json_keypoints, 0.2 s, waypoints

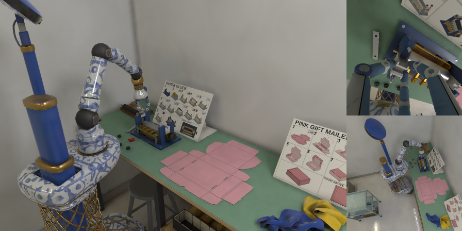R 512 14 148, 0 -7 -100, -26 -96 7, 22, tips 0 -29 147, 13 7 149, -12 7 149. Base. Camera -823 -1084 915, 76 49 -43, 52 -85 -6
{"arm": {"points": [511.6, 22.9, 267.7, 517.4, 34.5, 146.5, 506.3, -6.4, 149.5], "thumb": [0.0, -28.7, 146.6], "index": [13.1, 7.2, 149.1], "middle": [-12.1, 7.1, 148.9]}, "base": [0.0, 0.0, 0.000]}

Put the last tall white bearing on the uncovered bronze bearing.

{"arm": {"points": [511.5, 22.7, 251.0, 515.6, 27.3, 130.3, 508.4, 0.8, 132.2], "thumb": [0.0, -23.8, 145.1], "index": [11.1, 4.1, 148.0], "middle": [-9.5, 3.1, 147.3]}}
